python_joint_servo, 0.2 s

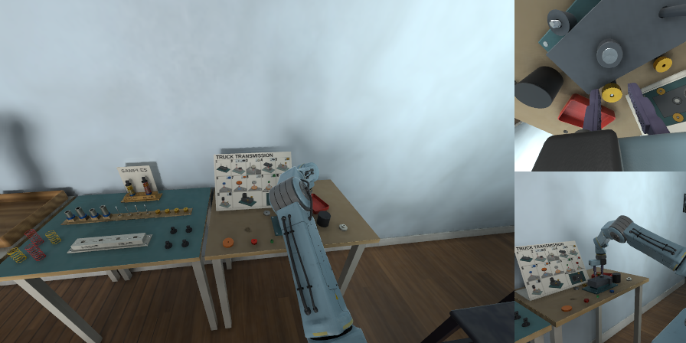R joints -10 61 -46 66 19 82 144, 699 -124 877, 0 0 -100, 38 92 0, 37. Torso joints 476. Camera 30 174 1488, 86 -10 -51, -11 -99 0
arm.servo_j([-0.171, 1.072, -0.811, 1.148, 0.336, 1.428, 2.511])
arm.gripper.move(0.037)
torso.move(0.476)

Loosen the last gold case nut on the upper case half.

arm.servo_j([-0.173, 1.075, -0.809, 1.145, 0.339, 1.425, 2.512])
arm.gripper.move(0.001)
